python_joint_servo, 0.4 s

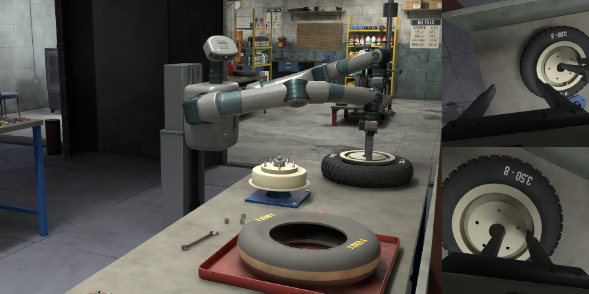R joints 104 -1 -112 48 -64 83 -149, 751 18 859, 0 0 -100, 24 -97 0, 57. L joints 108 29 -89 57 -81 106 -150, 743 282 1019, 0 -1 -100, -1 -100 1, 110. Torso joints 543. Base. Camera 1076 -2225 1354, -40 89 -20, 91 41 0
right.servo_j([1.813, -0.021, -1.962, 0.842, -1.125, 1.449, -2.596])
right.gripper.move(0.057)
left.servo_j([1.888, 0.499, -1.553, 1.002, -1.421, 1.854, -2.620])
left.gripper.move(0.110)
torso.move(0.543)
base.move(0.000, 0.000, 0.000)

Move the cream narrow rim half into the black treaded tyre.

right.servo_j([1.806, -0.017, -1.981, 0.857, -1.113, 1.421, -2.593])
right.gripper.move(0.046)
left.servo_j([1.888, 0.500, -1.553, 1.004, -1.421, 1.854, -2.619])
